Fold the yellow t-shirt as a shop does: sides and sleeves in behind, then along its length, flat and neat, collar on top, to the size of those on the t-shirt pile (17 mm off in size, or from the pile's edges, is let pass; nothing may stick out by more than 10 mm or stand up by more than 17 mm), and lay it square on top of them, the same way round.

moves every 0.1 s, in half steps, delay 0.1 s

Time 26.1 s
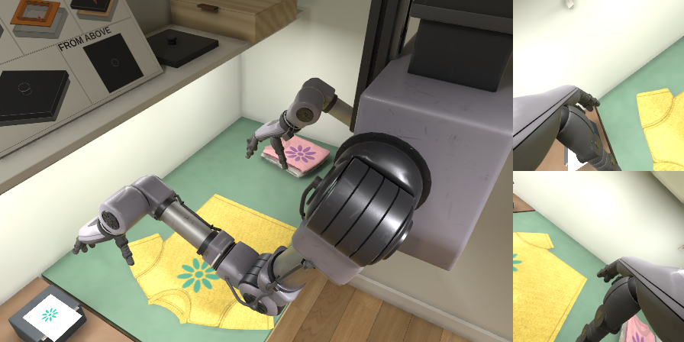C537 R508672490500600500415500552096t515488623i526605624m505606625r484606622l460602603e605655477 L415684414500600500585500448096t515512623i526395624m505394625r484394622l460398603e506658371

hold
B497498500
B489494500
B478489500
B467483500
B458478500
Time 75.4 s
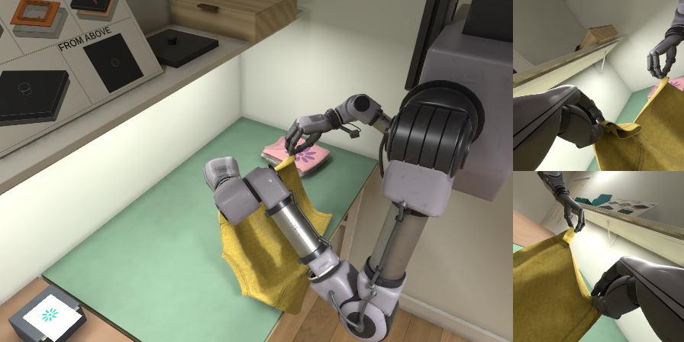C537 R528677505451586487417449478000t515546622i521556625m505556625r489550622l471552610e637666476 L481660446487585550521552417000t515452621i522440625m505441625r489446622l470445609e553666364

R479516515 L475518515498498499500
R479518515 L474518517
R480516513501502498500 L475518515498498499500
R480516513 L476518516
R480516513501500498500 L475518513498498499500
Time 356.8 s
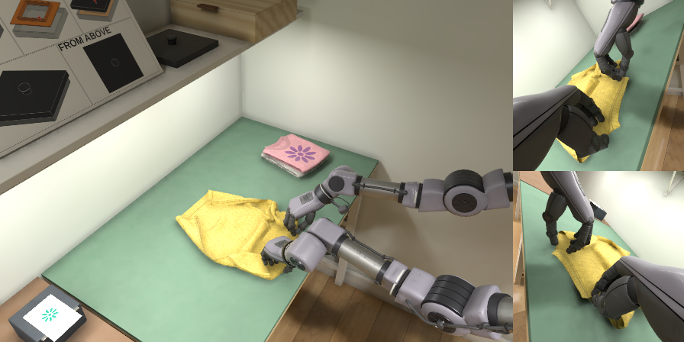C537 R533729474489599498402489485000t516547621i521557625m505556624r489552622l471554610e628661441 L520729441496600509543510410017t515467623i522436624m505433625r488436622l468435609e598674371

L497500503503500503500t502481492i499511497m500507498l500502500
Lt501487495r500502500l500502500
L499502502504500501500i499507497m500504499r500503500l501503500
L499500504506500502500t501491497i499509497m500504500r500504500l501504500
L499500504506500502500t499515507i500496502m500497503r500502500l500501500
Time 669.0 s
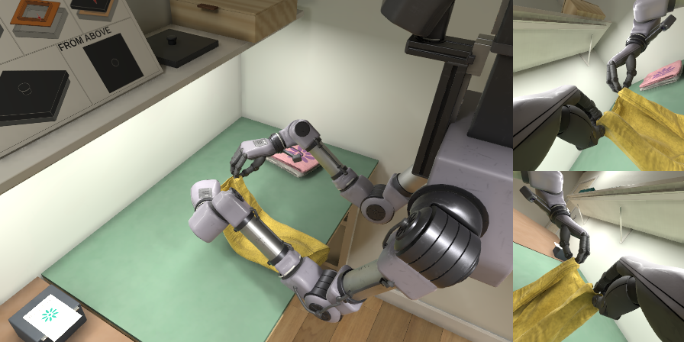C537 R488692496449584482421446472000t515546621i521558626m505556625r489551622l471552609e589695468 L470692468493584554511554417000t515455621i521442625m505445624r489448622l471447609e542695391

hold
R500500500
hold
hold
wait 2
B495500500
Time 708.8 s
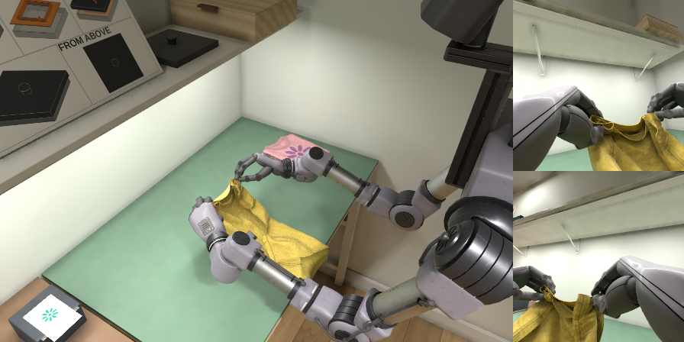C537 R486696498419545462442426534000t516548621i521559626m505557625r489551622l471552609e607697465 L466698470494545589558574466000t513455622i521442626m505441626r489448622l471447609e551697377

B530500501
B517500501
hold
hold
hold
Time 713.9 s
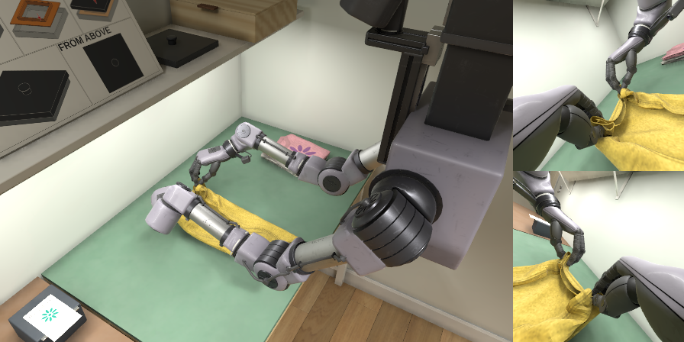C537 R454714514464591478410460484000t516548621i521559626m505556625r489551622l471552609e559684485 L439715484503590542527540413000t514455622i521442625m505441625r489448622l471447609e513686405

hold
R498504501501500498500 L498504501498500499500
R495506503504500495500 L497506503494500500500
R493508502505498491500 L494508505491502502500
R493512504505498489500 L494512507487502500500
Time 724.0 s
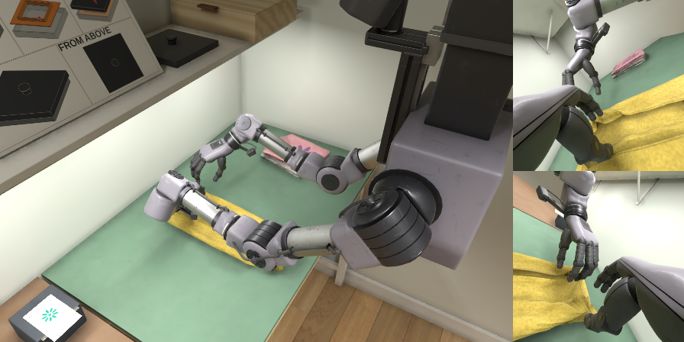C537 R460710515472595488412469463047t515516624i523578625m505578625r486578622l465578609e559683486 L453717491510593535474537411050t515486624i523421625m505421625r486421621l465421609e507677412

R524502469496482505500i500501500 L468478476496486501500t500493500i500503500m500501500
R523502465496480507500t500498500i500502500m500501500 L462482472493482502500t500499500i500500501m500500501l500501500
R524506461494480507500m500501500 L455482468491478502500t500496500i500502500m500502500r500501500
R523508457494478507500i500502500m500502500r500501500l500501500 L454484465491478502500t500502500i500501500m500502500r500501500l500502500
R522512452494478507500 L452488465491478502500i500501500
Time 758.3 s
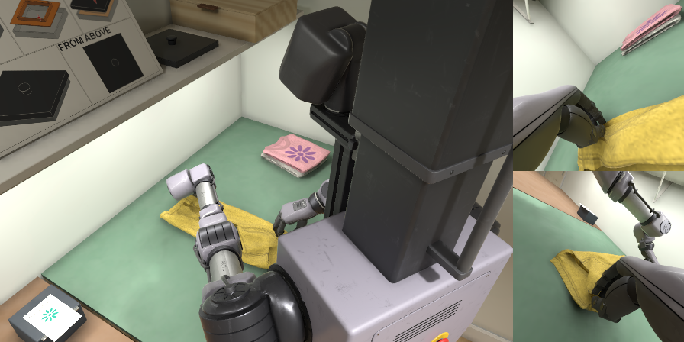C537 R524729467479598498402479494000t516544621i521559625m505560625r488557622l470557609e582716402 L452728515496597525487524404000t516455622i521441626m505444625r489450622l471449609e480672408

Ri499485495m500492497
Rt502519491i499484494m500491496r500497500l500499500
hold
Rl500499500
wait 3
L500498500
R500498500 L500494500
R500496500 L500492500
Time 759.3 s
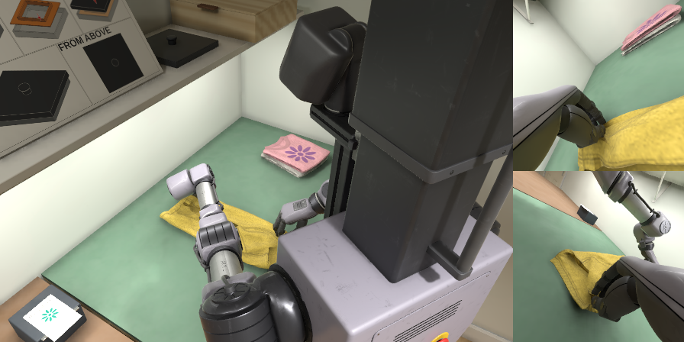C537 R524729467479598498402479494000t516544621i521559625m505559625r489555622l470554609e583716402 L452728515496597525487524404000t516455622i521441626m505444625r489450622l471449609e480672408

R500494500 L500490500502500501500
R500492500499500502500 L500488500
R501492502 L502486501502500499500
R503494503501500502500 L501484502
R503492503 L501484502502500499500
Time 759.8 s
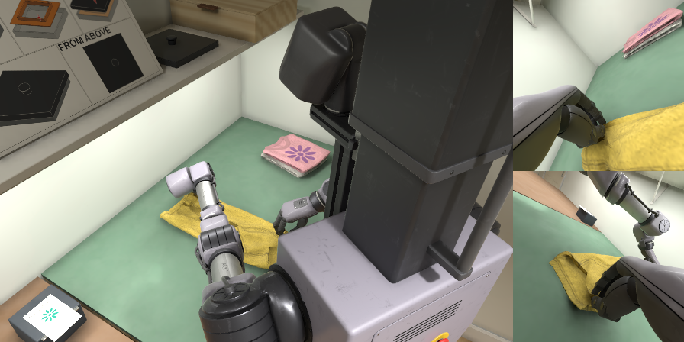C537 R524727467478598499403478494000t516544621i521559625m505559625r489554622l470554609e584716403 L452724516496596527488526404000t516455622i521441626m505444625r489450622l471449609e481674407

R503492503499500504500 L504484501
R504492507 L506484502502500501500
R508494509499500504500 L505482506504500499500
R508494509 L504484507504500499500
R510494509501500504500 L505484506504500499500
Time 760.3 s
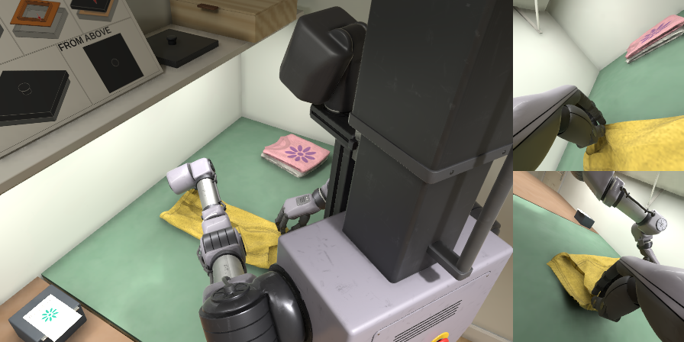C537 R525725468475597498403475494000t516544621i521559625m505559625r489554622l470554609e587715405 L453720517497596529488529405000t516455622i521441626m505444625r489450622l471449609e482675406

R507496511 L507486506
R506498508 L507488504502502501500
R503498505499500502500 L503492503502502501500
R503498503 L501496502502500501500
hold
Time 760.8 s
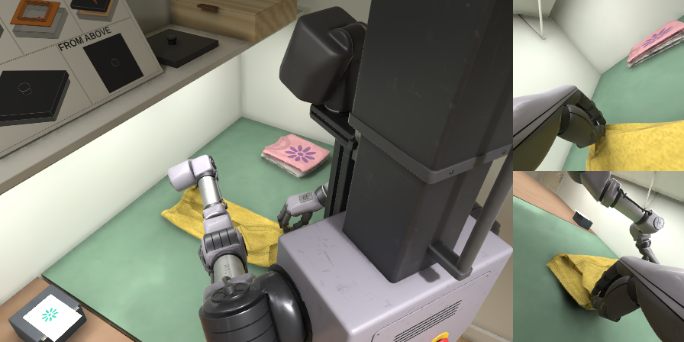C537 R527724470473596498404473494000t516544621i521559625m505560625r489554622l470554609e592715407 L454717518497595531487531406000t516455622i521441626m505444625r489450622l471449609e482675406

hold
hold
hold
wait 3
R500498500500502500500 L500496500
L500494500
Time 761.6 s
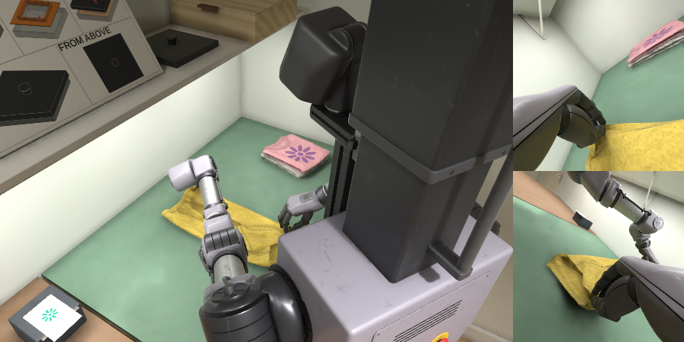C537 R527724471473596498404473494000t516544621i521559625m505560625r489554622l470554609e592715408 L455717518497595532487531406000t516455622i521441626m505444625r489450622l471449609e483675406

R500496500499504502500 L500492500502500499500
R502496501499506502500 L501488502
R504494501501508502500 L501484502502500499500
R502494501501508502500 L501482502504500501500
R502494499499508502500 L502482501504500501500
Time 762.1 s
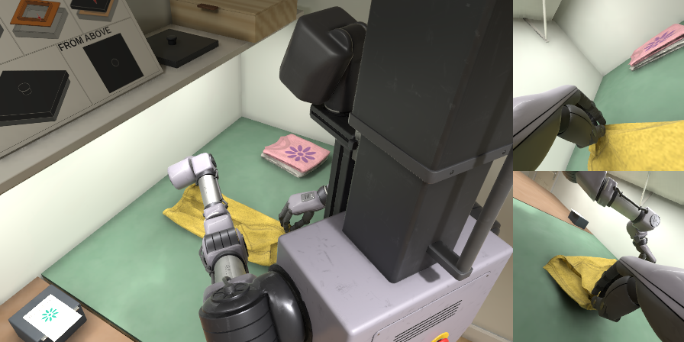C537 R528723471471596500404471499000t516544621i521559625m505560625r489554622l470554609e593715406 L455714518497594533487533406000t516455622i521441626m505444625r489450622l471449609e483676406

R502494499499506502500 L502484501504500499500
R502492501501506502500 L501484502
R502494501499506502500 L499486502
R500496500499506502500 L499488502502500501500
L500494500
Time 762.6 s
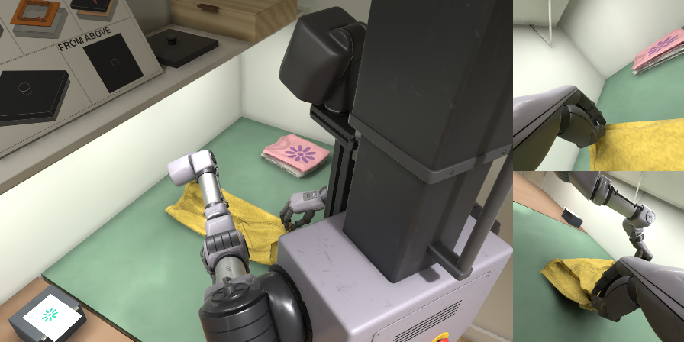C537 R528721471470595501405470505000t516544621i521559625m505560625r489554622l470554609e595716405 L455710519497593536487535407000t516455622i521441626m505444625r489450622l471449609e484676406

hold
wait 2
B500499500
B504493497
R502500501 B510481493
B517467488
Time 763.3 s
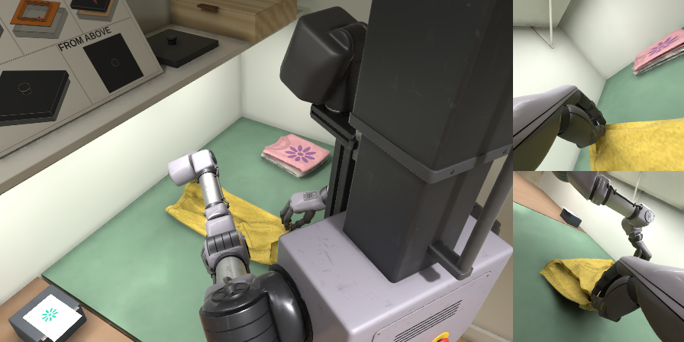C537 R528721471469595502405469506000t516544621i521559625m505560625r489554622l470554609e595716405 L456710519497593536487536407000t516455622i521441626m505444625r489450622l471449609e485677407

L507496511 B522456484
B525450481
B524451482
B521458484
Rt502520491 B516468488
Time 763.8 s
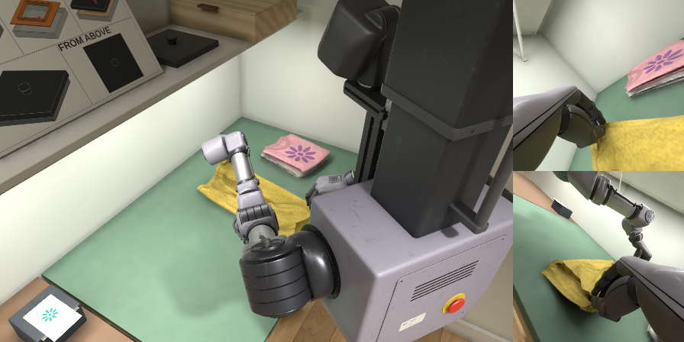C537 R552721493470595504405469511000t516544621i521559625m505560625r489554622l470554609e614716422 L482709546499593537482536408000t516455622i521441626m505444625r489450622l471449609e503677430

B509482493
Rm500491496
Ri499483493m500490496r500498499l500499500
Rt503520490
hold
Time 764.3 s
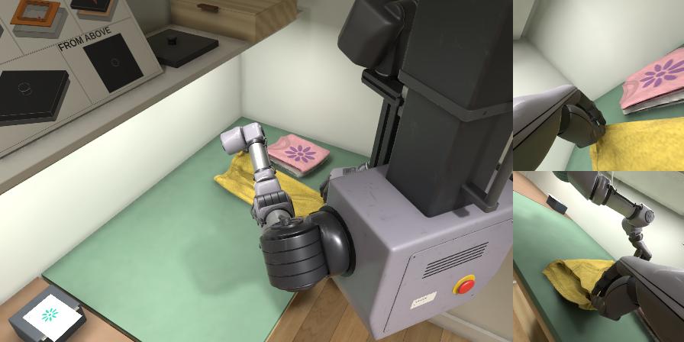C537 R561721501470595504406469514000t516545622i521559626m505560626r489554622l470554609e622716429 L492709555500593536480536409000t516455622i521441626m505444625r489450622l471449609e511677440

hold
hold
hold
hold
hold
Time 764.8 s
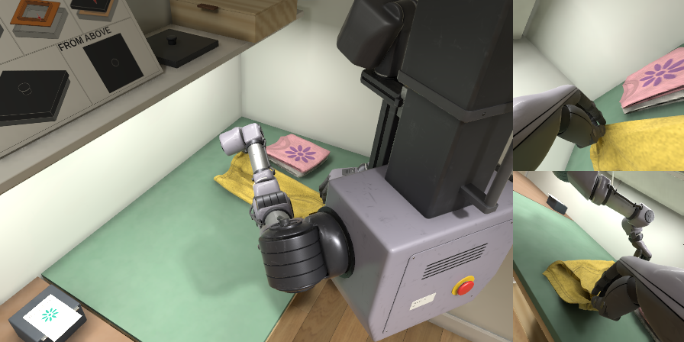C537 R561721501470595504406469514000t516545622i521559625m505560626r489553622l471553609e622716429 L492709555500593536480536409000t516455622i521441626m505444625r489450622l471449609e511677440

R500496500 L500496500
R500492500 L500494500
R500488500 L500494500
R500490500 L500494500
R500494500 L500496500
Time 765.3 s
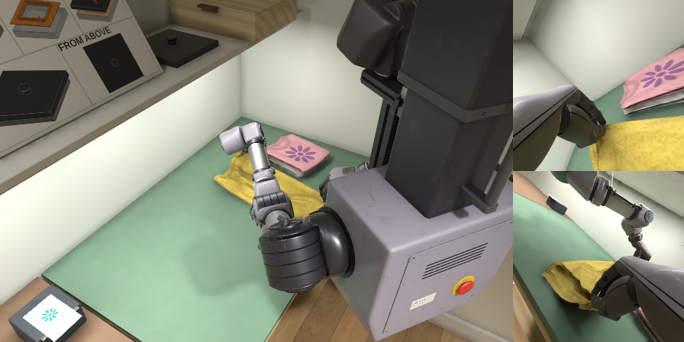C537 R561720501470595504406469514000t516545622i521559625m505560626r489553622l471553609e622716429 L492708555500593537480536409000t516455622i521441626m505444625r489450622l471449609e511677440

hold
hold
hold
hold
B504494497
B510482492
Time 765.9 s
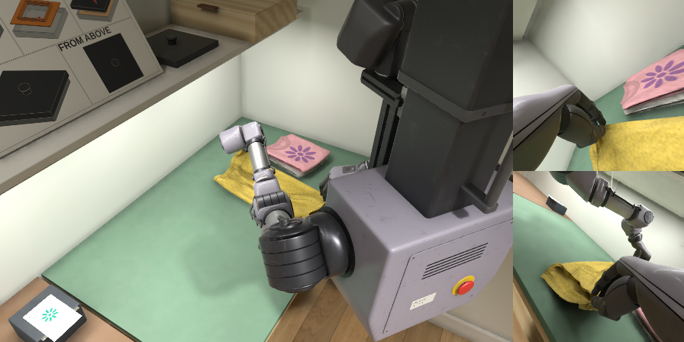C537 R561719501469595504406469514000t516545622i521559625m505560626r489553622l471553609e622716430 L492708555500593536479536409000t516455622i521441626m505444625r489450622l471449609e512676441

B518469487
B524458482
B528452480
B529450479
B526454480
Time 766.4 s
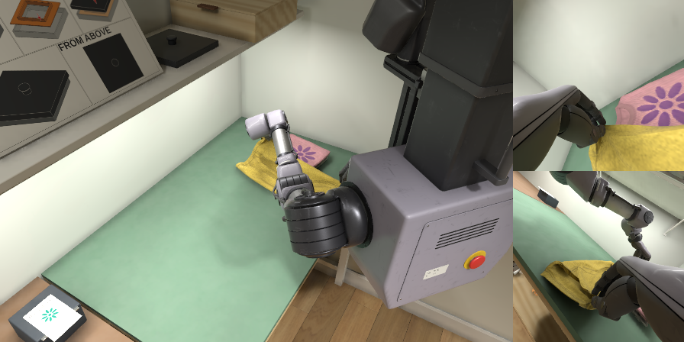C537 R582719519470595506407469519000t516545622i521559625m505560626r489553621l471553609e636716442 L517708577502593536474536410000t516455622i521441626m505444625r489450622l471449609e527676458

B521463484
B515474489
B508487494
hold
hold
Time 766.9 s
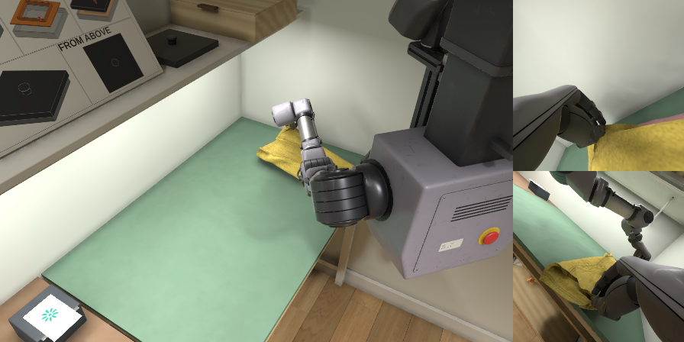C537 R600719532470595508408469523000t516545622i521559625m505560626r489552621l471553609e653716455 L537708593504593536470536412000t516455622i521441626m505444625r489450622l471449609e544676477

hold
hold
hold
hold
hold
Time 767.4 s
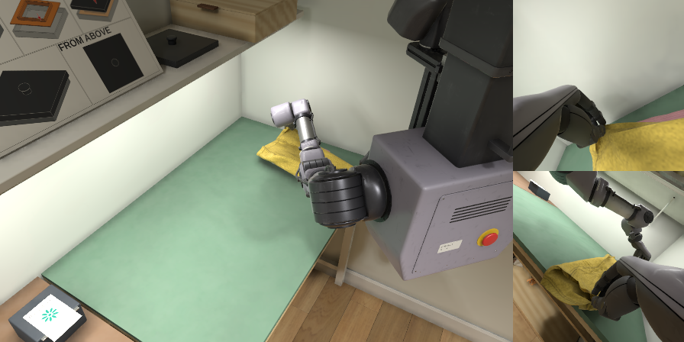C537 R599719532470595507408469523000t516545622i521559625m505560626r489552621l471553609e652716455 L536708592504593536470536411000t516455622i521441626m505444625r489450622l471449609e543676476

hold
hold
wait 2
L500502500
R502502501 L501504502
R501504502 L503510503502500499500
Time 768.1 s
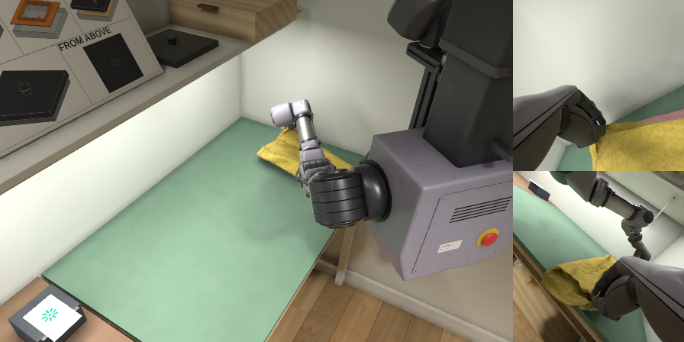C537 R599719532470595507408469523000t516545622i521559625m505560626r489552621l471553609e652716455 L536708593504593536470536411000t516455622i521441626m505444625r489450622l471449609e544676476

R503506503 L505512506
R503508503 L507516506504500499500
R505510504 L507516506
R505510504 L507522504502500499500
R505508504 L507518506502500499500
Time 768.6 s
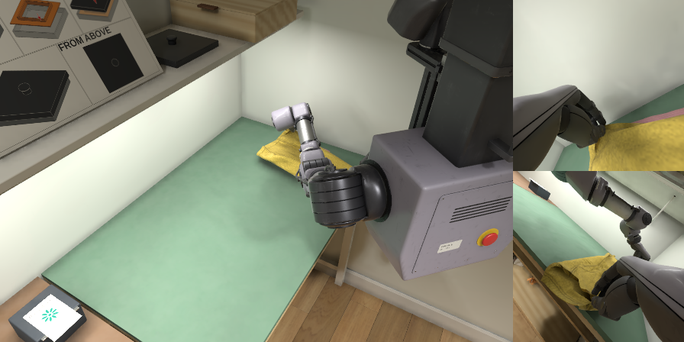C537 R600721532470595507408469523000t516545622i521559625m505560626r489552621l471553609e654715455 L538712594505592539470538412000t516455622i521441626m505444625r489450622l471449609e544676476

R505508506 L505518506502500499500
R505510506 L505518506
R503508503 L503518505502500501500
R503506503 L503514503
R503504503 L501510502
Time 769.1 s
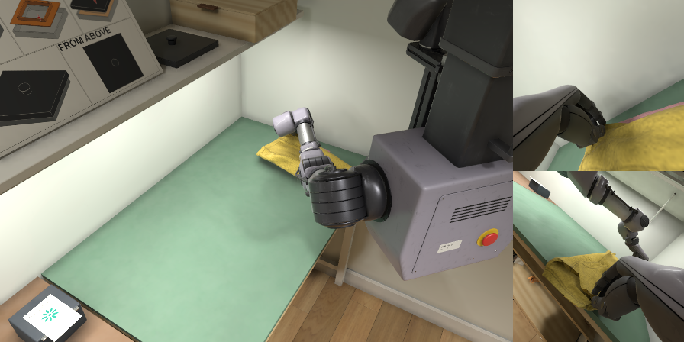C537 R601723534470595507408469523000t516545622i521559625m505560626r489552621l471553609e656715455 L539717596505591540471540413000t516455622i521441626m505444625r489450622l471449609e543675477

L501504502
hold
R500502500
hold
hold
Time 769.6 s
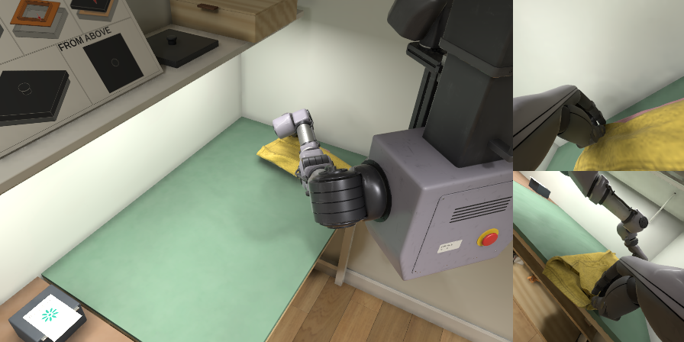C537 R601724534470595507408469523000t516545622i521559625m505560626r489552621l471553609e656715455 L539718596505591540471540413000t516455622i521441626m505445625r489450622l471449609e543674478

hold
B501498500
B505492500
B508487500
B508487500
hold
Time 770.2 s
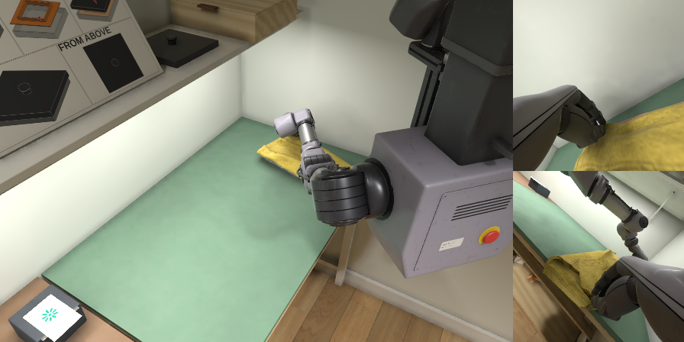C537 R603724536470595507408469523000t516545622i521559625m505560626r489552621l471553609e658715457 L541718598505591540471540413000t516455622i521441626m505445625r489450622l471449609e545675480

hold
hold
B500500500
hold
hold
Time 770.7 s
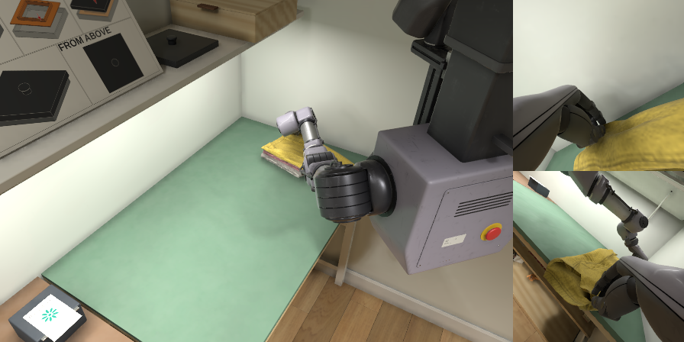C537 R605724538470595507408469523000t516545622i521559625m505560626r489552621l471553609e660715459 L543718600505591540471540413000t516455622i521441626m505445625r489450622l471449609e547674482

hold
hold
hold
hold
R500502500
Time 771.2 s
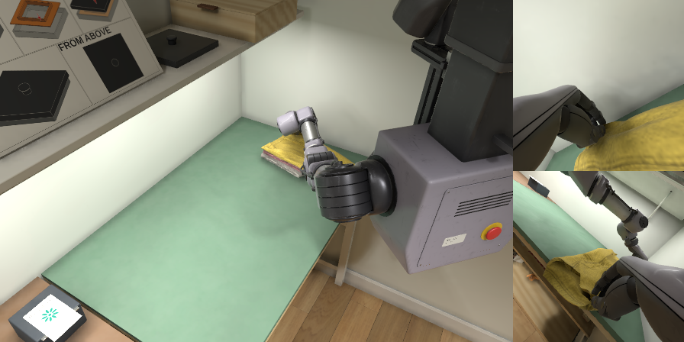C537 R605724538470595508408469523000t516545622i521559625m505560626r489552621l471553609e660715459 L543718600505591540471540413000t516455622i521441626m505445625r489450622l471449609e547674482

R500504500499500498500 L500502500
R500508500499500496500 L499506498
R498510501499500496500 L497506497
R498512499498500493500 L497508497
R498512499498500493500 L499508498
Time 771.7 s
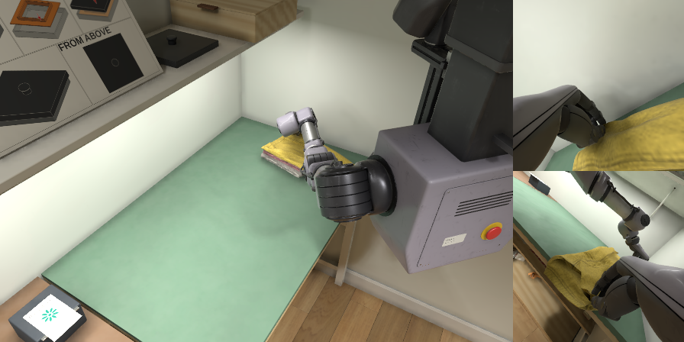C537 R605725538472596507407472524000t516545622i521559625m505560626r489552621l471553609e658715459 L543719600505591541471540413000t516455622i521441626m505445625r489450622l471449609e547675481

R498508499499500496500 L499508498t501492497i499512496m500504498
R500506500 Lt501491496m500505498
R502504499499500496500t502513494i499487495m500492496r500502500l500502500 L498508499t500496499i499509497m500503499r500498500l499498500
R505502497t500501500i500494498m500496498r500505500l499505500 L499506502t500503501i500505498m500500499r500495500l499495500
R507500498499500496500t499488502i500503499m500502499r499510500l499507500 L501504504t499512502i500498499m500495500r499493500l498489500
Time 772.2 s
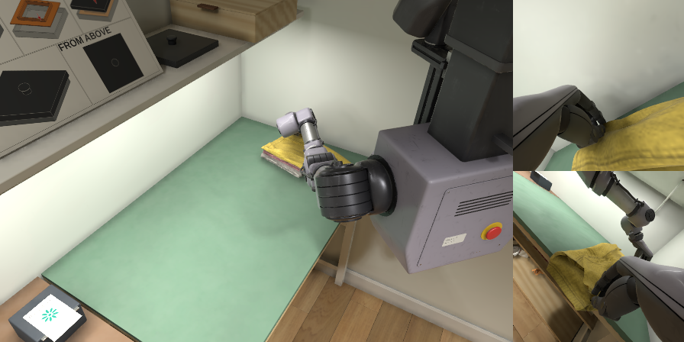C537 R605728538477597506406476524000t516544622i521559625m505560626r489552621l471554609e655716459 L543719600505591541471541413000t516455622i521441626m505445625r489450622l471449609e547675481

R509500498497500495500t499490503i500501500m500499500r499506500 L503502505t499509502i500502499m500498500r499494500l499495500
R507498498497500495500t500487502i501506500m500504500r499506500l499506500 L503502505t499514502i500498499m500495500r499493500l499494500
R507500498499500496500t500495501i500502501m500501500r500502500l499503500 L501500504t499513503m500498500
R507498498t500495500i500504500m500505500r500505500l499505500 L501498502t498516502i501495500m500495500r499494500l499494500
R507496498t500494500i501506500m500507500r499507500l498507500 L502496501t498519502i501493500m500494500r499493500l499493500
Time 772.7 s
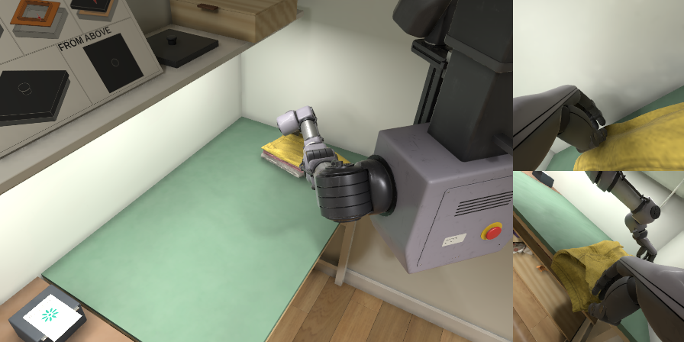C537 R607728538481598505405480524016t515531625i522562625m505562625r488562621l469562609e655715460 L543718601505591541471540413007t516462623i522441625m505440625r488440622l469439609e546672483

R503496497t500492500i501508500m500509500r499509500l498508500 L502496499t498519501
R501496498t500499500i500501500m500500499r500500501l500501500 L501498498t499513501i500498500m500499500r500498500l500499500
R499492498t500499500i500501500m500501500r500500501l500501500 L499494498t499511501i500498501m500498501r500498500l500499500
R501488498499500502500t500499500i500501500r500501500l500501500 L497488495l500499500
R502486499501500504500t500496500i500505500m500505500r500505500l499504500 L497482495m500498500
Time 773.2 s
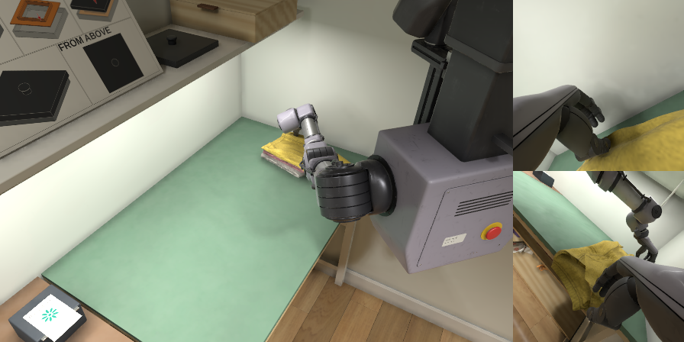C537 R608726538481598505405480524026t515526625i522567625m505567625r487567622l468568610e656715460 L543716602505591541471540413029t514479624i522434625m505435625r488434622l468434609e546672483

R504482499t500499500i500501500m500501500r500501500l500501500 L497474495t501497500i500499500r500499500l500498500
R505482497501500504500t500497500i500503500m500503500r500503500l499503500 L496470493t501492500
R505482497500500506500i500501500r500501500l500501500 L493472488m500499500r500499500
R507484496502502507500t500497500i500502500r500502500l499502500 L489474480498496499500t501494500
R510484495502504507500t500499500 L483472472498494499500t500498499i500499500m500499500r500499500l500499500
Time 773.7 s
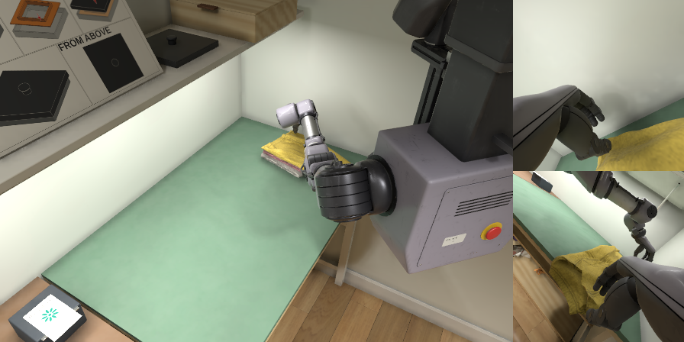C537 R609722537477597505406476524034t515523624i523571625m505571625r487572622l467572610e661715461 L542709600505591540471540413030t515477625i522433626m505433625r487432622l467431609e547675481

R511486493502506507500t500499500i500501500m500501500r500501500l500502500 L475474463496492499500m500499500
R511486493502506509500t500499500i500501500m500502500r500502500 L469476455494490498500
R511488493503508509500i500501500 L467476450494488498500i500499500m500499500r500499500
R512490493503508509500t500499500i500501500l500501500 L467478450494488498500l500499500
R511494491502506507500t500499500 L469482455494488498500
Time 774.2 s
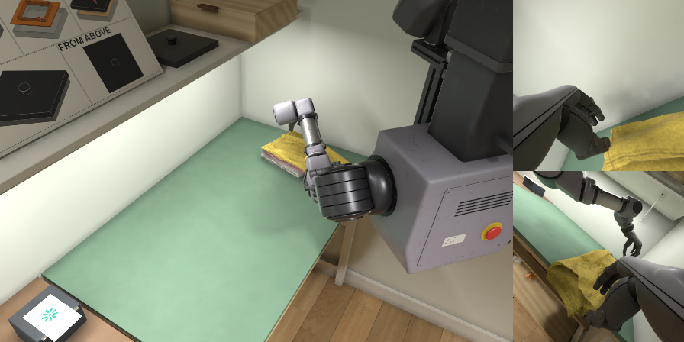C537 R611717536471595509409469529037t515521624i523573625m505573625r487574622l466574610e671714457 L535702589503593538479537410029t515475624i522432626m505431625r487431622l467431609e549685475

R508494494502506507500 L475488463494490498500
R505496497 L483490474496492499500
R505498497501502502500 L488494484
L494498492
hold
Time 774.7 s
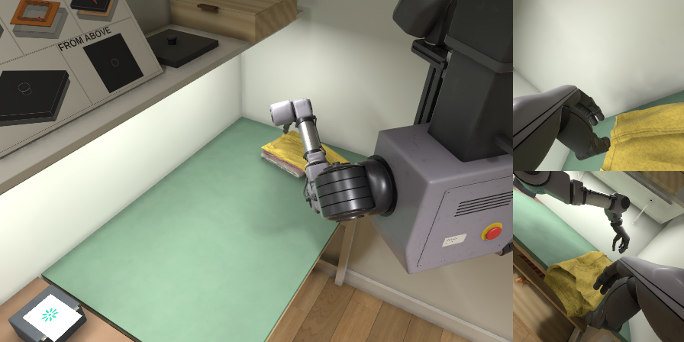C537 R613716534466593512412464532038t515520624i523573625m505574625r487574622l466574610e678712454 L529699580501594535487534407029t515475624i522431626m505431625r487431622l467430609e550689471

hold
hold
hold
L499500504500498500500t500501500i500499500m500499500r500499500l500499500
L496500507500496500500t500502500i500498500m500498500r500498500
L488500507500492500500t500503500i500498500m500497500r500498500l500498500
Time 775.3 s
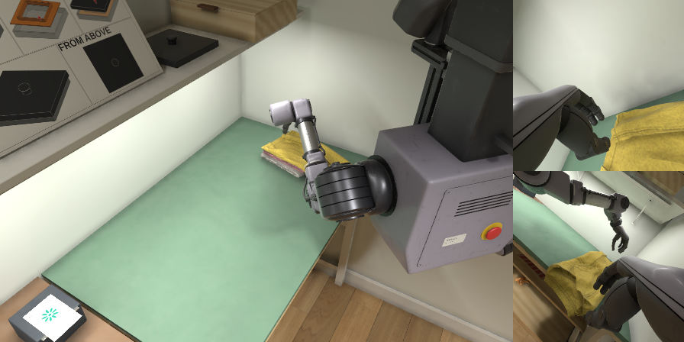C537 R614716534466593512412464532038t515520624i523573625m505574625r487574622l466574610e678712454 L529699580501594534487534407030t515476624i522431626m505431625r487430622l467429609e550690471

L475504505501490498500t500502501m500499500
L465510504503488497500t500504501i500497500m500497500r500497500l499496500
L462512503503486497500t500501500i500498500m500499500r500498500l500498500
L462516503502484499500t500504500i500495500m500495500r500496500l499496500
L465520504502486499500t500500499i500500499m500499500r500500499l500501500
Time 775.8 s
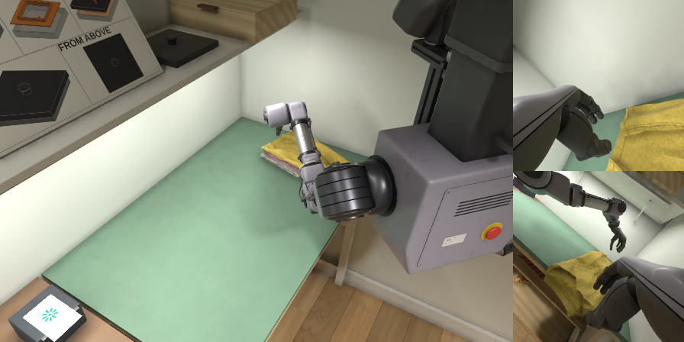C537 R613716534466593512412464532038t515520624i523573625m505574625r487574622l466574610e678712454 L521701582499593536498536407037t515479625i523427626m505427625r487427622l466426609e546690471

L472526504502490499500t500503500i500497500m500497500r500497500l499497500
L478526504502492499500t500503500i500497500m500498500r500497500
L486530504i500497500l499497500
L493534502
L498536501m500499500
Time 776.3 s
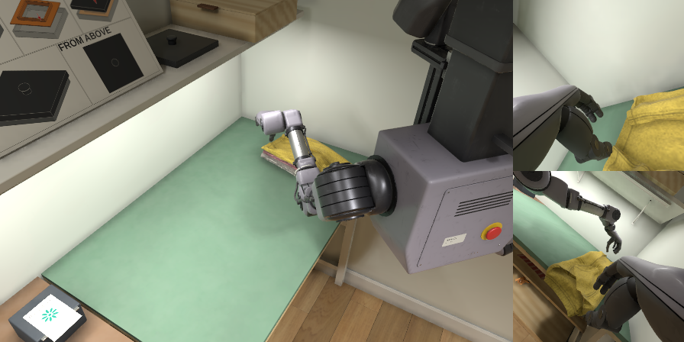C537 R614716534466593512412464532038t515520624i523573625m505574625r487574622l466574610e678712454 L515708583498593537506537407045t515483624i523423625m505423625r487423622l466423609e543691469

L499536502
L501528502
L499520502
L499512502
L499510502
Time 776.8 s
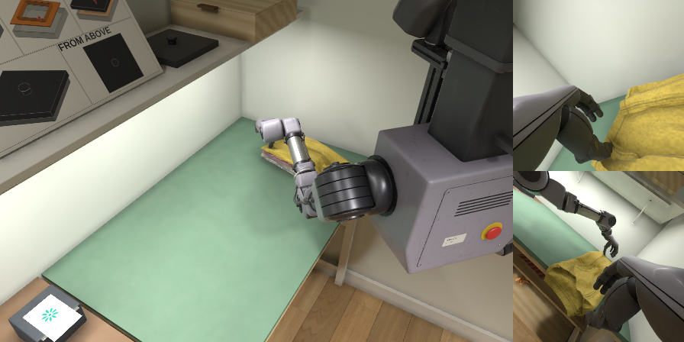C537 R614716534466593512412464532038t515520624i523573625m505574625r487574622l466574610e678712454 L514715583498593537506537407046t515484624i523423625m505423625r487423622l466422609e543692468

hold
hold
L501510502
hold
L502510507
L503510511t500499500
